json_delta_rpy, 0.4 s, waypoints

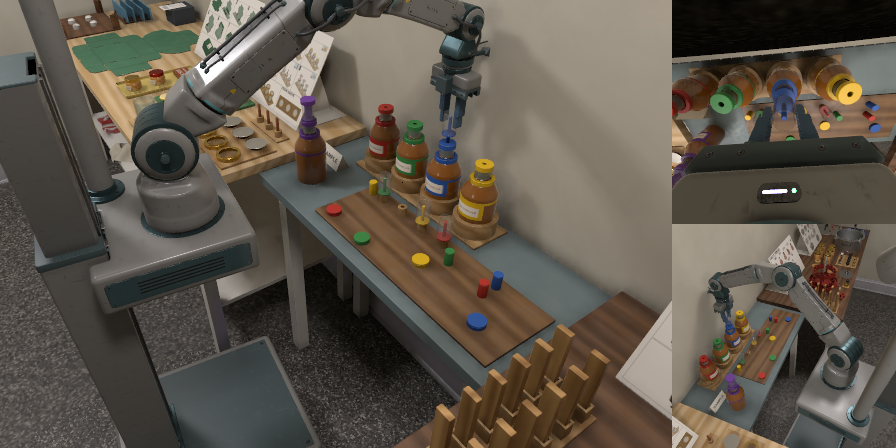R 697 -8 251, 1 0 -100, 14 -99 0, 33. Base. Camera -25 -903 816, 34 72 -61, 90 -44 -2

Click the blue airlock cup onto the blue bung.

{"arm": {"position": {"x": 0.0, "y": 0.0, "z": -6.0}, "rotation": {"roll": 0.2, "pitch": 0.1, "yaw": 0.2}, "grip": 0.21}, "base": {"forward": -0.1, "left": 0.0, "turn_left": 0.0}}
